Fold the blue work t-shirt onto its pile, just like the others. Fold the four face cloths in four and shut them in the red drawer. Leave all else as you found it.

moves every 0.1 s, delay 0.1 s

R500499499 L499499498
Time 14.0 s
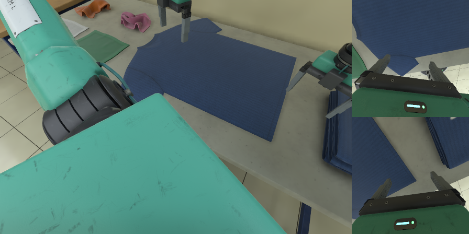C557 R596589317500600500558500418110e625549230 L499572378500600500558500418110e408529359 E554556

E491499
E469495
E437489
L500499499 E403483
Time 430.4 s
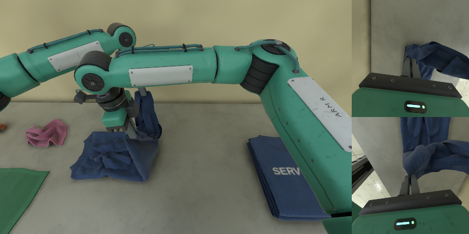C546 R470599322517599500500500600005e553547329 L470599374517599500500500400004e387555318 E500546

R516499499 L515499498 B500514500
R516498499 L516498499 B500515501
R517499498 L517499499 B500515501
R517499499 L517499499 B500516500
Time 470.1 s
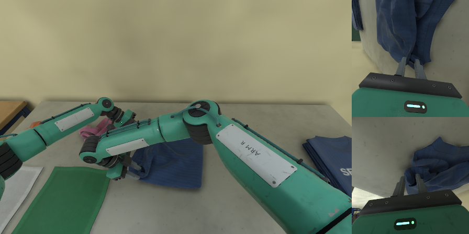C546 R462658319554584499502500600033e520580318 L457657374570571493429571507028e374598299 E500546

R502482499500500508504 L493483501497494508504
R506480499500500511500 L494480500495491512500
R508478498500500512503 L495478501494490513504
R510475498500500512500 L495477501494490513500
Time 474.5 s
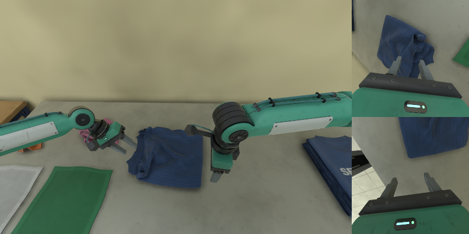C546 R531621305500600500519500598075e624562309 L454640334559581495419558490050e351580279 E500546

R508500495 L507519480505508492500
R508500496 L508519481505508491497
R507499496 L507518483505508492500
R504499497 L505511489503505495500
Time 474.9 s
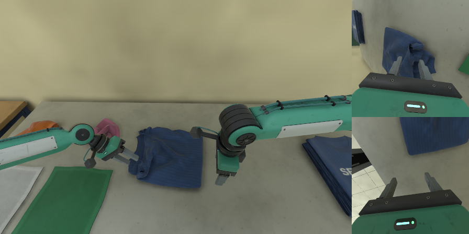C546 R535621304500600500519500598078e628562305 L457650325568572492428569505047e350586273 E500546

hold
hold
hold
L507506499
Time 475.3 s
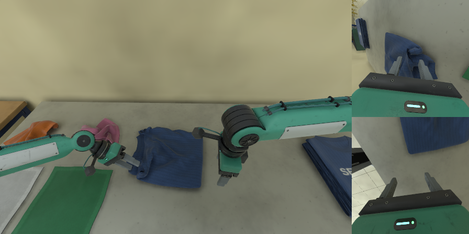C546 R536621303500600500519500598078e628562305 L458652323570571491430571509047e350587273 E500546

L513512499
L516514499
L514512499
L513511499
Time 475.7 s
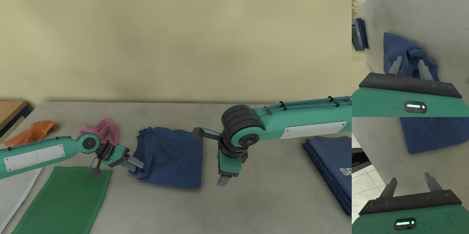C546 R536621303500600500519500598078e628562305 L462656323570571491430571509047e352590275 E500546

L510510499
L508507499
L505504499
L503501499
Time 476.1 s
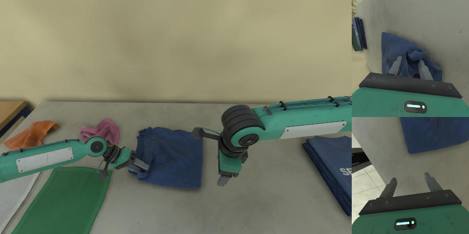C546 R536621303500600500519500598078e628562305 L466660323570571491430571509047e355594278 E500546

hold
hold
L500499499500500500492
hold
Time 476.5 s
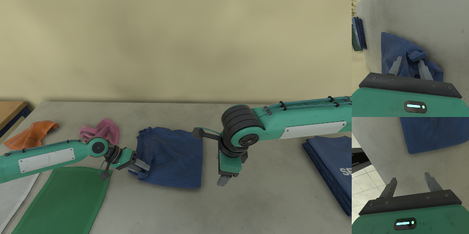C546 R536621303500600500519500598078e628562305 L467661323570571491430571509046e355594278 E500546

hold
hold
L501499499500500500490
hold
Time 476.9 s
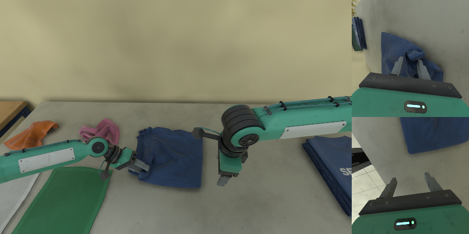C546 R536621303500600500519500598078e628562305 L467661323570571491430571508030e355594278 E500546

hold
hold
L500499499500500500490
hold
hold
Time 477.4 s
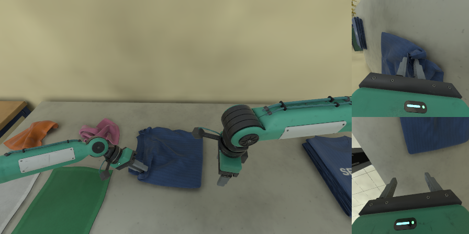C546 R536621303500600500519500598078e628562305 L467660323570571491430571508019e355594278 E500546

hold
L500499499500500500491
hold
hold
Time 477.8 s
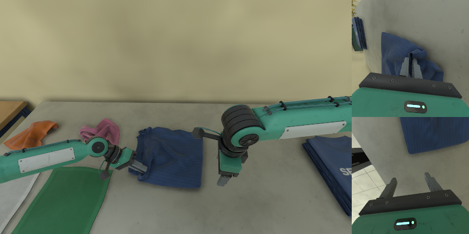C546 R536621303500600500519500598078e628562305 L467660323570571491430571508010e355594278 E500546

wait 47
L501500499500500500495
L501500499500500500495
hold
hold
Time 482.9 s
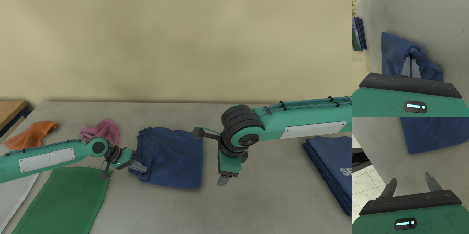C546 R536621303500600500519500598078e628562305 L467661323570571491430571508004e355594278 E500546

hold
hold
L500499499500500500490
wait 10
L497497500e499495502
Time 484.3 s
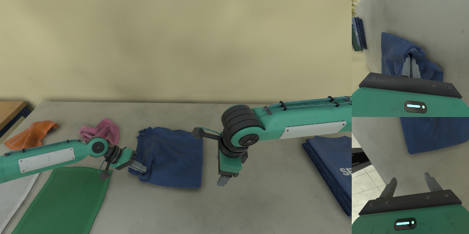C546 R536621303500600500519500598078e628562305 L467661323570570491430571508003e355594278 E500546

L494496501
L492495501
L492496500
L493497500
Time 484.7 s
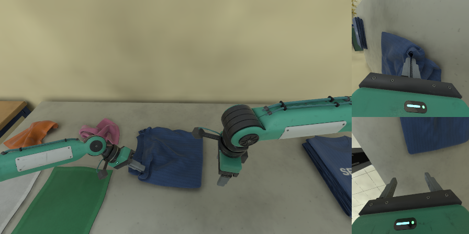C546 R536621303500600500519500598078e628562305 L464659324570570491430571508003e353591277 E500546

L493498501
L493498501
L493499501
L493500500
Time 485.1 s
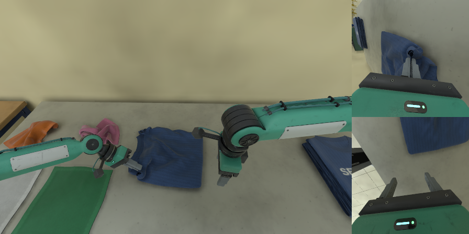C546 R536621303500600500519500598078e628562305 L461658324570570491430571508003e352591276 E500546

L493500500
L494501501
L494502501
L494502501
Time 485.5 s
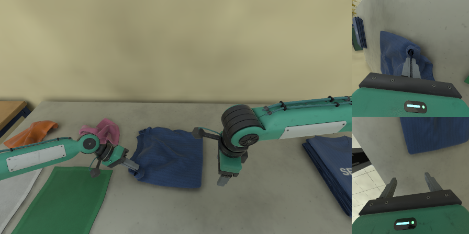C546 R536621303500600500519500598078e628562305 L458659325570570491430571508003e352590274 E500546

L494503501
L494504501
L494505501
hold
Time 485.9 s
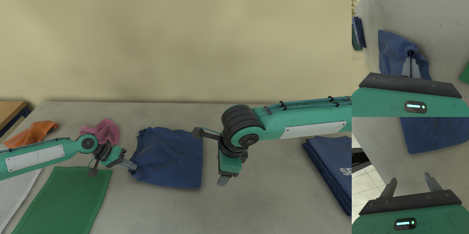C546 R536621303500600500519500598078e628562305 L456661326570570491430571508003e351591273 E500546

hold
hold
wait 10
L497501501
L495502502
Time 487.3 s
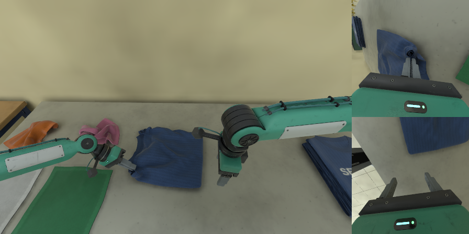C546 R536621303500600500519500598078e628562305 L455662326570570491430571508003e351591273 E500546

L495503502
L496502501501500501510
L497501500501500501504
L499499499500500500506
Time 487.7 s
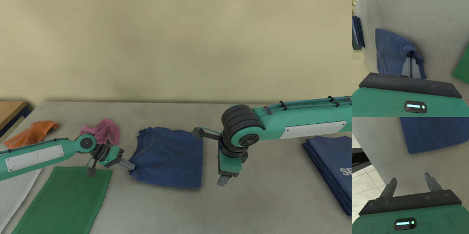C546 R536621303500600500519500598078e628562305 L453663327570571491430571509003e351591273 E500546

hold
L500499499
hold
L500499499500500500505
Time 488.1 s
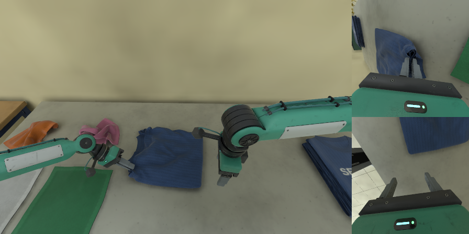C546 R536621303500600500519500598078e628562305 L453663327570571491430571508009e351591273 E500546

L500499499
L499499499
L496497499
L493495500500500500504
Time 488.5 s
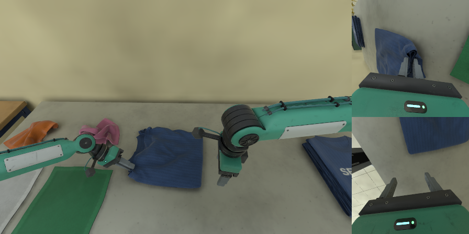C546 R536621303500600500519500598078e628562305 L452663327570571491430571508014e350590272 E500546

L489491500
L487489501
L488487501
R500500499500501500504 L492486502500500501508
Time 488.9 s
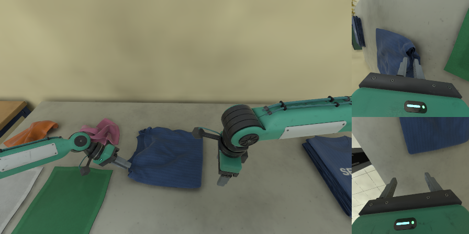C546 R536621303500600500519500598078e628562305 L447659328570571491430571508018e348588269 E500546

R498500502500507500500 L496485504501500504500
R494500506500513500500 L499485506501500508506e500488509
R488501511500516500500 L501485508502500510500
R483502516500516500504 L501483511502500510506
